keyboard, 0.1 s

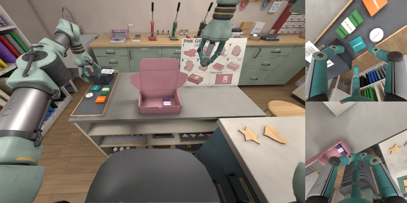R 227 195 430, 0 100 0, 53 0 -85, 0, tips 0 -8 146, 6 3 147, -7 3 147. L -380 342 552, 0 100 0, -13 0 -99, 68, tips 0 42 146, 36 -21 147, -36 -21 146. Base. Head 0 45. Camera 1299, 0 71 70, 100 0 0

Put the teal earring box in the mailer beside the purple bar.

L> a1 f9 s1
